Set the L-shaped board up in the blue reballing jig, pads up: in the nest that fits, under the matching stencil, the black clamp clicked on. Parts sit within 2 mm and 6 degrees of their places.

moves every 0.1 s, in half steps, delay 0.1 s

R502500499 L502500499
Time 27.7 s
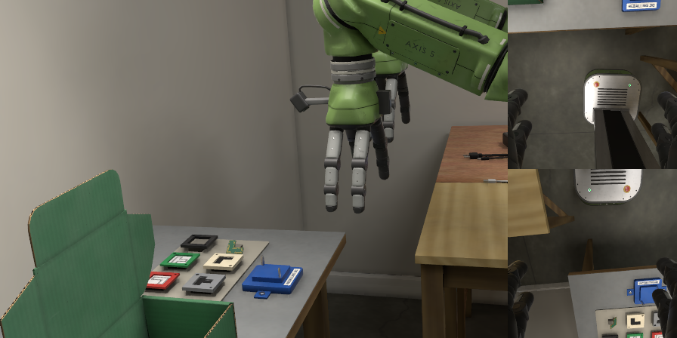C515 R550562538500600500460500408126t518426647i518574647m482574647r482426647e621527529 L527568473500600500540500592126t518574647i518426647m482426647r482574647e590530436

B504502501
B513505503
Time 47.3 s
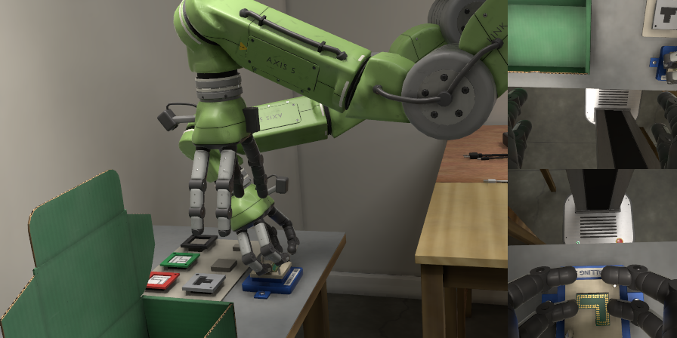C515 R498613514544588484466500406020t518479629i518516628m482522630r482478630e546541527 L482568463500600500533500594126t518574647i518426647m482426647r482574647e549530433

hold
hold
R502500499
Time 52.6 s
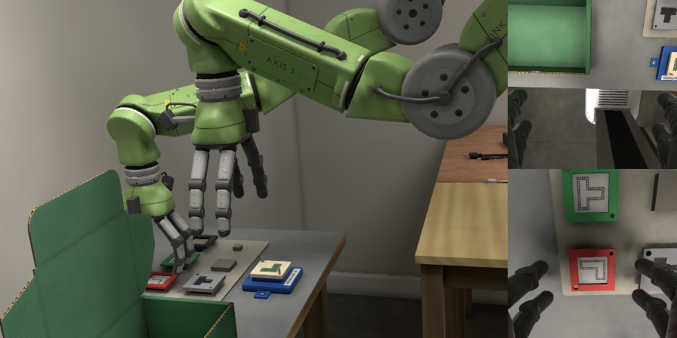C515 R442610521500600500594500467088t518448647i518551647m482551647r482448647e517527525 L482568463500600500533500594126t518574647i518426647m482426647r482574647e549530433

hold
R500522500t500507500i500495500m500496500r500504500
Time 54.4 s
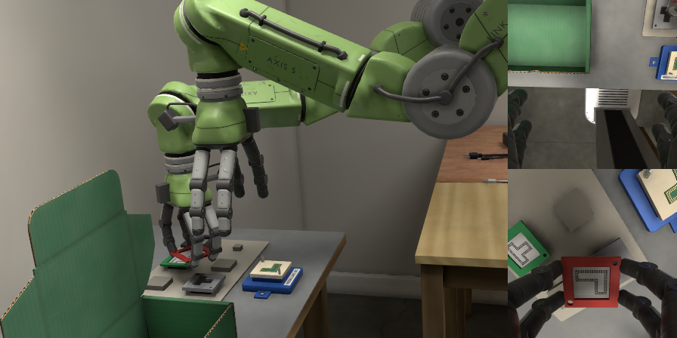C515 R462606519499600500553500415053t518465646i518534646m482533646r482464646e540538525 L482568463500600500533500594126t518574647i518426647m482426647r482574647e549530433

R609502488499590496500
R598504490499580498500
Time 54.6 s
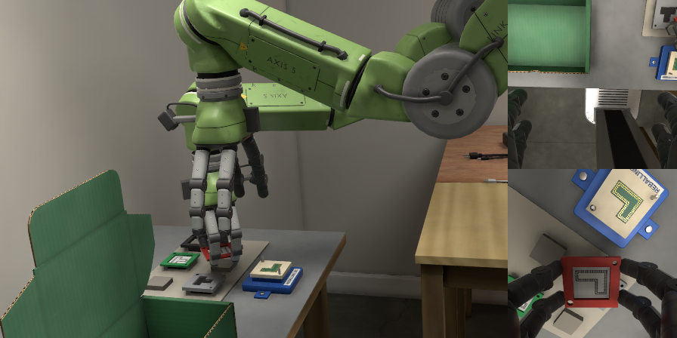C515 R474606518499600500522500402053t518465646i518534646m482533646r482464646e551542525 L482568463500600500533500594126t518574647i518426647m482426647r482574647e549530433

R585506493499568498500
R557516494499550498500
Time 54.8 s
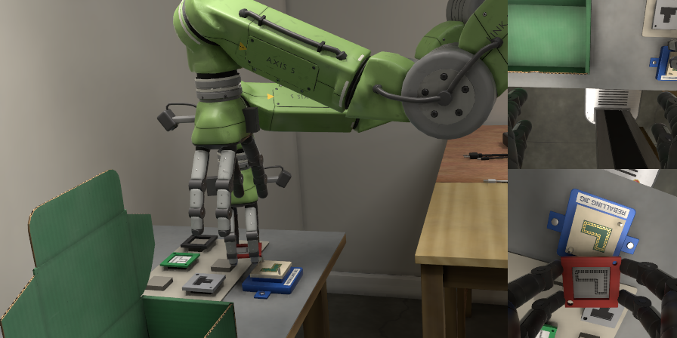C515 R486606517499600500486500401053t518465646i518534646m482533646r482464646e565545526 L482568463500600500533500594126t518574647i518426647m482426647r482574647e549530433

R535522496499532498500
R516516498499516498500
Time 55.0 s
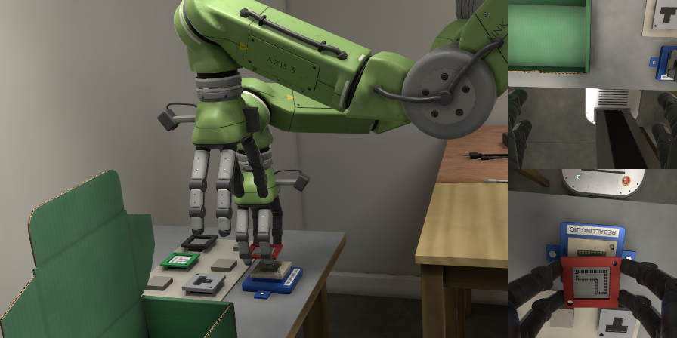C515 R491608516499600500473500404053t518465646i518534646m482533646r482464646e567546527 L482568463500600500533500594126t518574647i518426647m482426647r482574647e549530433

hold
hold
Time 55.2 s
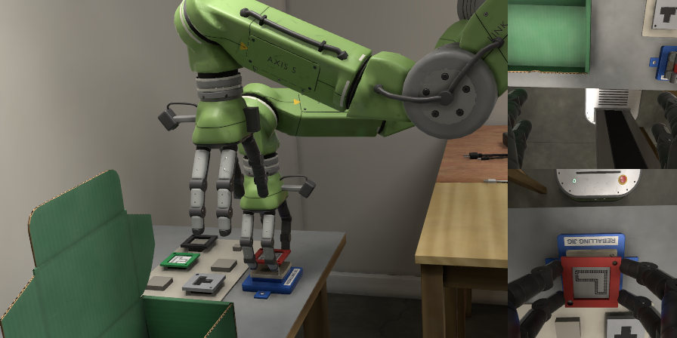C515 R493610516500600500466500406053t518465646i518534646m482533646r482464646e569547527 L482568463500600500533500594126t518574647i518426647m482426647r482574647e549530433

hold
hold
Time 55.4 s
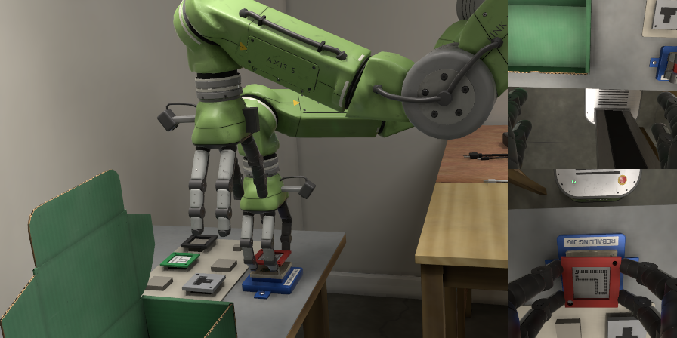C515 R493610516500600500466500406053t518465646i518534646m482533646r482464646e569547527 L482568463500600500533500594126t518574647i518426647m482426647r482574647e549530433

R500502500500496500500
R499504498500494500500
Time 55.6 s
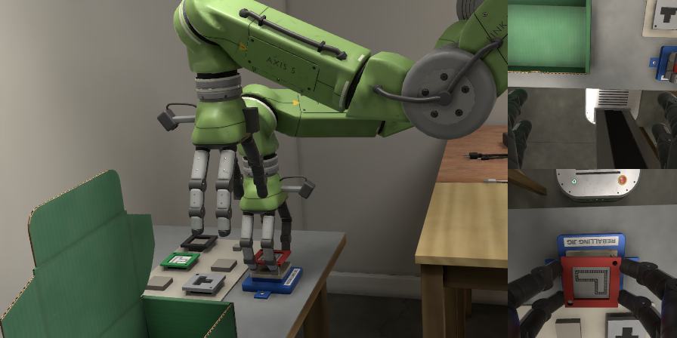C515 R493610516500600500466500406053t518465646i518534646m482533646r482464646e569547527 L482568463500600500533500594126t518574647i518426647m482426647r482574647e549530433

R500506500
R502508499
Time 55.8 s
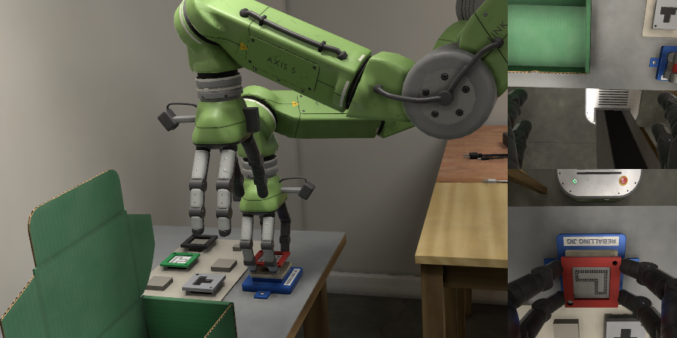C515 R492610516500600500469500405053t518465646i518534646m482533646r482464646e568547527 L482568463500600500533500594126t518574647i518426647m482426647r482574647e549530433

R502512499
R502512499
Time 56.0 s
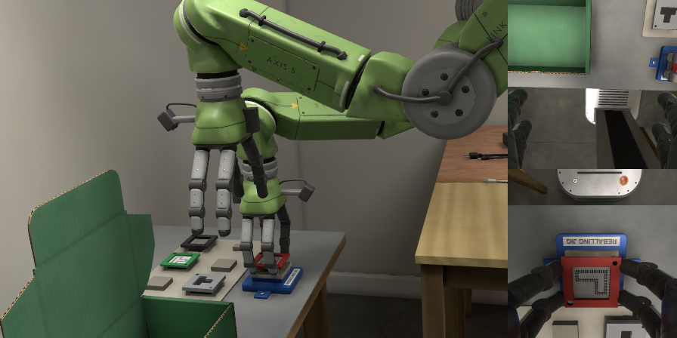C515 R492611516500600500469500405053t518465646i518534646m482533646r482464646e568547527 L482568463500600500533500594126t518574647i518426647m482426647r482574647e549530433

R502510499
R502510499
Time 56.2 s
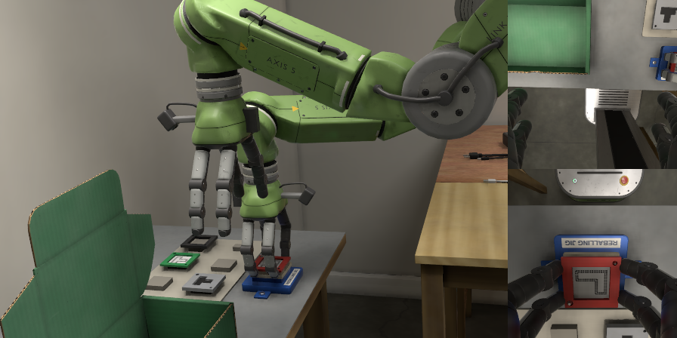C515 R492613516501600500469500405053t518465646i518534646m482533646r482464646e568548527 L482568463500600500533500594126t518574647i518426647m482426647r482574647e549530433

hold
hold
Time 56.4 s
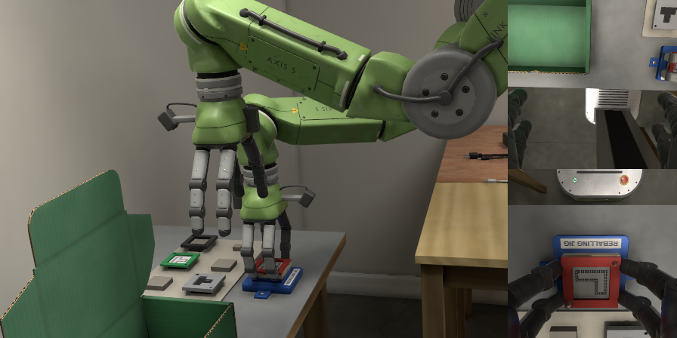C515 R492614516500600500469500405053t518465646i518534646m482533646r482464646e568548527 L482568463500600500533500594126t518574647i518426647m482426647r482574647e549530433

hold
R503504501t500508499i500488498m500488498r500513498
Rt500503500i500496500m500496500r500505500
Rt500499500i500501500m500501500r500499500
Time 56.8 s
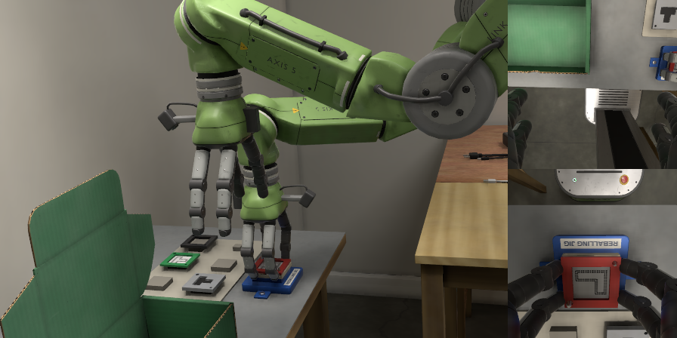C515 R492614516500600500469500405053t518465646i518534646m482533646r482464646e568548527 L482568463500600500533500594126t518574647i518426647m482426647r482574647e549530433

Rt500499500i500501500m500501500r500499500
Rt500498500i500501500m500501500r500498500
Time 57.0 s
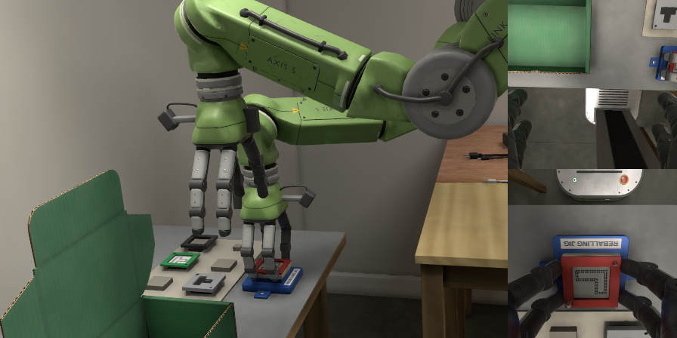C515 R492614516500600500469500405055t518464647i518535646m482534646r482463647e568548527 L482568463500600500533500594126t518574647i518426647m482426647r482574647e549530433

R500502500t500498500i500502500m500502500r500498500
Rt500495500i500506500m500507500r500495500
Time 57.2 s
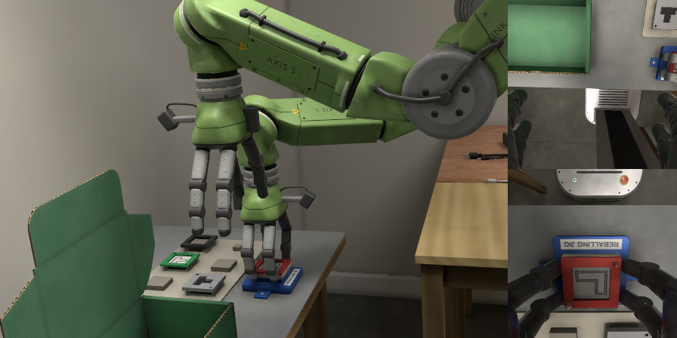C515 R492614516500600500469500405057t518462647i518536646m482535646r482462647e568548527 L482568463500600500533500594126t518574647i518426647m482426647r482574647e549530433

R502496499t500490500i500512500m500513500r500490500
R503478501t500487500i500514500m500515500r500487500
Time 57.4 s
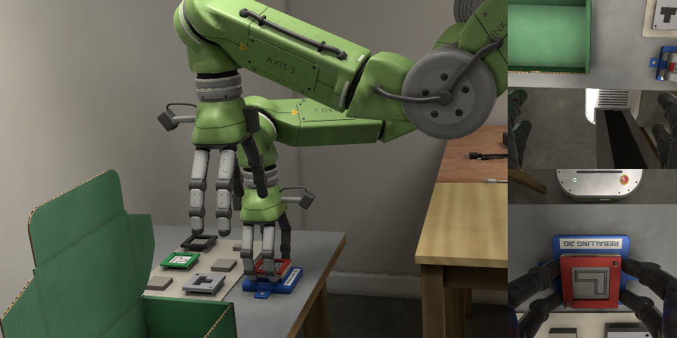C515 R492614516500600500469500405061t518461647i518538646m482537646r482460647e568548527 L482568463500600500533500594126t518574647i518426647m482426647r482574647e549530433

R496462508r500491500
R476460534
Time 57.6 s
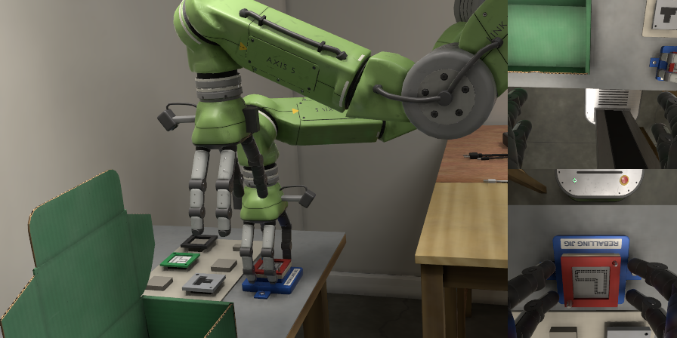C515 R492612516500600500469500405082t518451647i518548647m482549647r482451647e568547527 L482568463500600500533500594126t518574647i518426647m482426647r482574647e549530433

R458472560
R441486579500502500500i500501500
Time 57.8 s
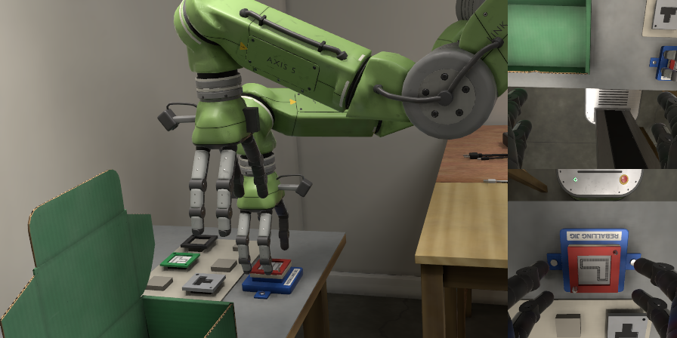C515 R490609519500600500469500405086t518448647i518551646m482551647r482449647e567547527 L482568463500600500533500594126t518574647i518426647m482426647r482574647e549530433

R436500587
R433506592
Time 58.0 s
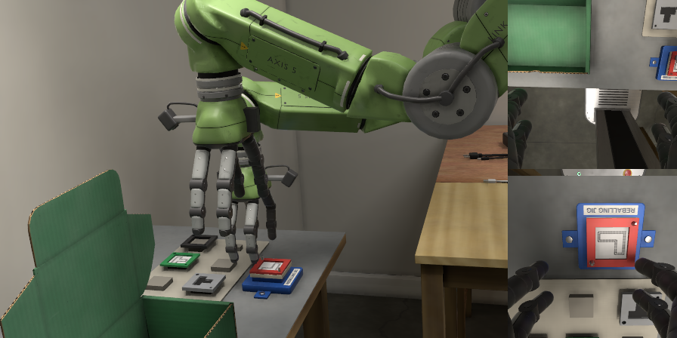C515 R483607529500600499468499405087t518448647i518551646m482552646r482449647e557545529 L482568463500600500533500594126t518574647i518426647m482426647r482574647e549530433

R433506592503502501500
R435506590
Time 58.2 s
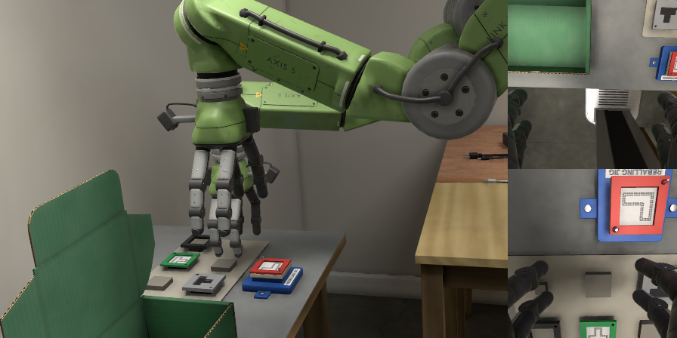C515 R477608536501600499468499405087t518448647i518551646m482552646r482449647e553544530 L482568463500600500533500594126t518574647i518426647m482426647r482574647e549530433

R440506586
R445506577
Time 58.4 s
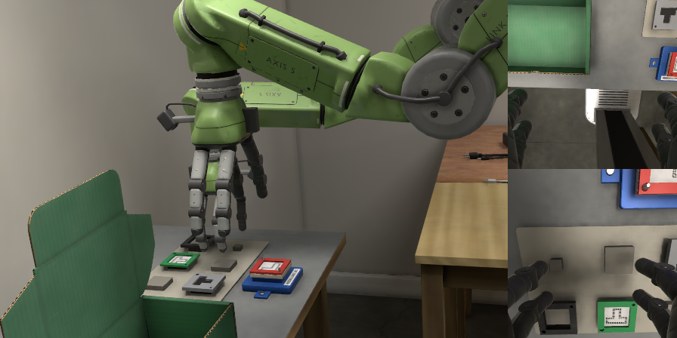C515 R468609548501600499467500406087t518448647i518551646m482552646r482449647e542541535 L482568463500600500533500594126t518574647i518426647m482426647r482574647e549530433

R452506566501502502500
R462504552
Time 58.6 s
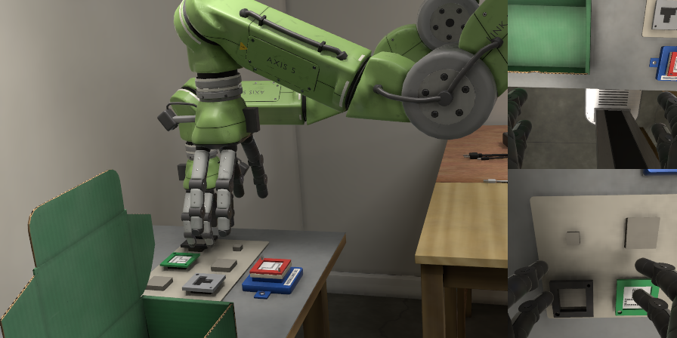C515 R463610556501600499467500406087t518448647i518551646m482552646r482449647e535539539 L482568463500600500533500594126t518574647i518426647m482426647r482574647e549530433

R473502537
R486500520
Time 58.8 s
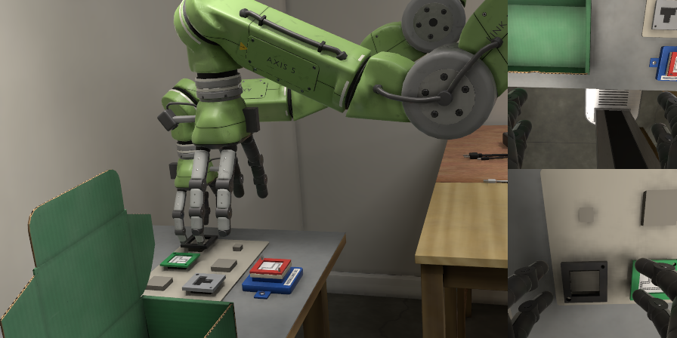C515 R459610562501600499466499406087t518448647i518551646m482552646r482449647e531537542 L482568463500600500533500594126t518574647i518426647m482426647r482574647e549530433

hold
hold
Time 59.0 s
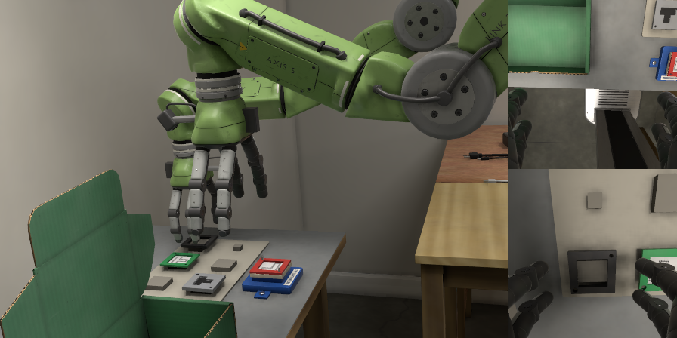C515 R457610563501600499466500406087t518448647i518551646m482552646r482449647e531537542 L482568463500600500533500594126t518574647i518426647m482426647r482574647e549530433

hold
hold
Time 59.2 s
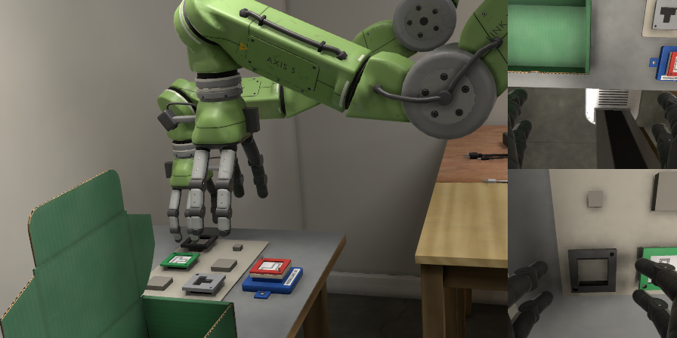C515 R457610563500600499466500406087t518448647i518551646m482552646r482449647e531537542 L482568463500600500533500594126t518574647i518426647m482426647r482574647e549530433

hold
R500518500t500506500i500494500m500494500r500505500
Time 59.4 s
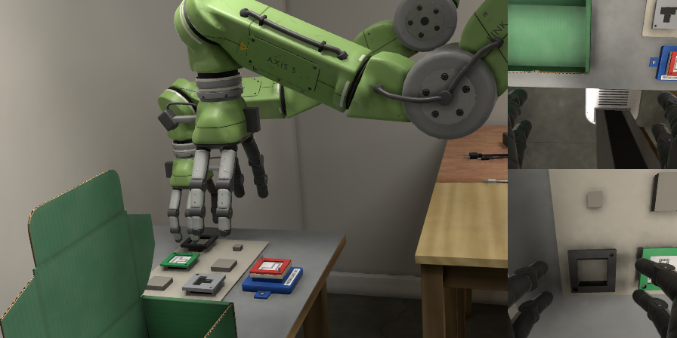C515 R457610563500600500466500406087t518448647i518551646m482552646r482449647e531537542 L482568463500600500533500594126t518574647i518426647m482426647r482574647e549530433

R500536500t500512500i500488500m500489500r500511500
R502536499t500512500i500488500m500488500r500512500
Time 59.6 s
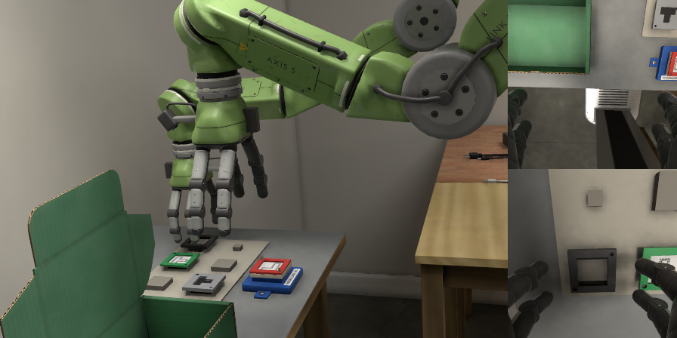C515 R457613563500600500466500406081t518451647i518549646m482549646r482451647e530537542 L482568463500600500533500594126t518574647i518426647m482426647r482574647e549530433

R502522499i500488500m500488500r500512500
R504510499t500504500i500495500m500495500r500505500
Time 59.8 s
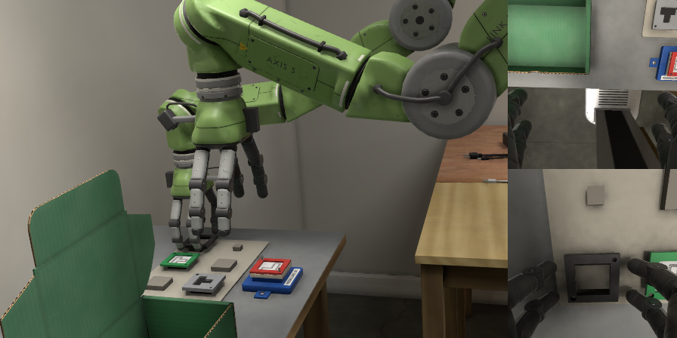C515 R457616563500600500466500406067t518458647i518542646m482542646r482457647e529537542 L482568463500600500533500594126t518574647i518426647m482426647r482574647e549530433

Rt500504500i500495500m500495500r500505500
Rt500504500i500496500m500496500r500504500
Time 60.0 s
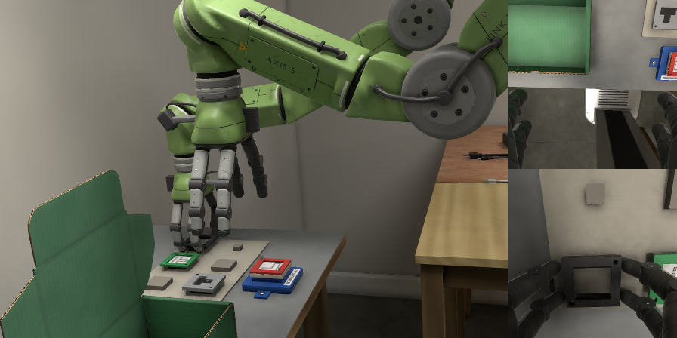C515 R457617563500600500466500406059t518461647i518537647m482537647r482463647e529538542 L482568463500600500533500594126t518574647i518426647m482426647r482574647e549530433

R502496499t500501500i500499500m500499500r500501500
R502486499t500505499i500492499m500492499r500509498
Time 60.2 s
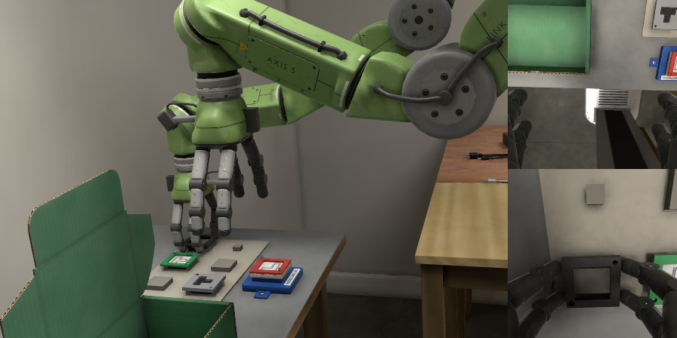C515 R457617563500600500466500406056t518463647i518536647m482536647r482464647e530538542 L482568463500600500533500594126t518574647i518426647m482426647r482574647e549530433

R503470497t500511498i500483497m500483497r500517497
R512452485t500516496i500477494m500477494r500523494
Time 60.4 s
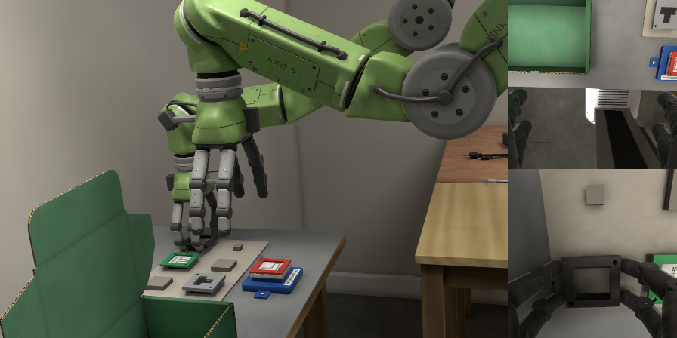C515 R457616563500600500466500406054t518464646i518535647m482535647r482465646e530538542 L482568463500600500533500594126t518574647i518426647m482426647r482574647e549530433

R524440468t500515497
R543458444m500479495
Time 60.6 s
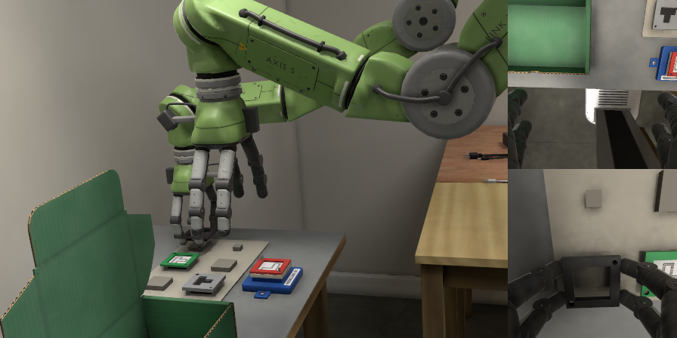C515 R459610561500600500466500406052t518465646i518534646m482534646r482465646e534538540 L482568463500600500533500594126t518574647i518426647m482426647r482574647e549530433

R557480424t500514497i500480495r500522495
R567496414m500480495
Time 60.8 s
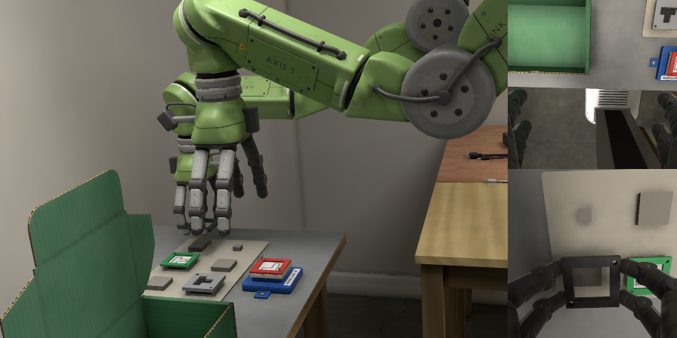C515 R463606555499600500466500406052t518465646i518534646m482534646r482465646e541541536 L482568463500600500533500594126t518574647i518426647m482426647r482574647e549530433

R567500414r500521495
R567502414
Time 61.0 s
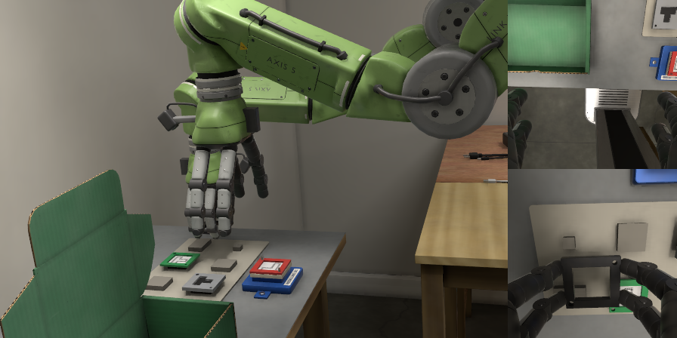C515 R470606546499600500466500406052t518465646i518534646m482534646r482465646e549544532 L482568463500600500533500594126t518574647i518426647m482426647r482574647e549530433

R565500415
R565500415499500498500
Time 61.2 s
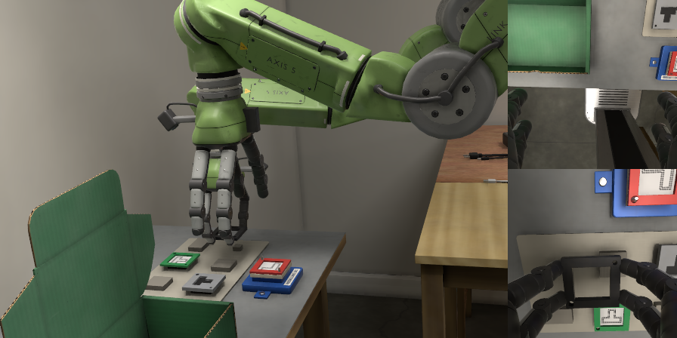C515 R477606537499600500466500406052t518465646i518534646m482534646r482465646e556545529 L482568463500600500533500594126t518574647i518426647m482426647r482574647e549530433

R564502417
R556502426
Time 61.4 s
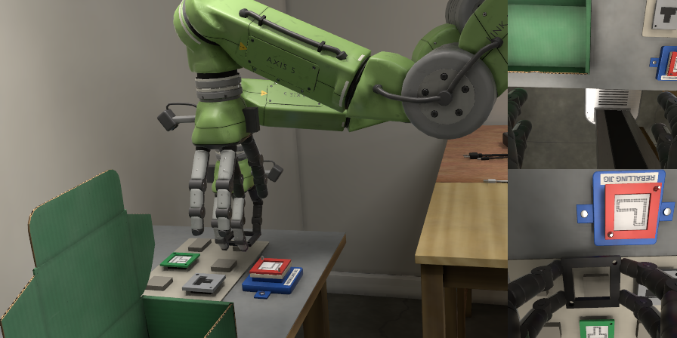C515 R482606530500600500466500406052t518465646i518534646m482534646r482465646e559546528 L482568463500600500533500594126t518574647i518426647m482426647r482574647e549530433

R548506438
R534514458
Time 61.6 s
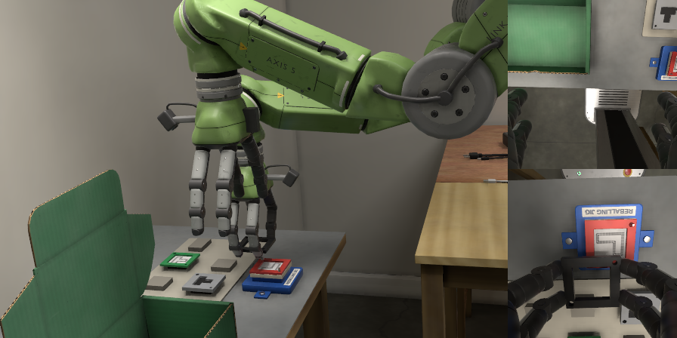C515 R488606522500600501466501406052t518465646i518534646m482534646r482465646e565547527 L482568463500600500533500594126t518574647i518426647m482426647r482574647e549530433

R521520475
R509514488
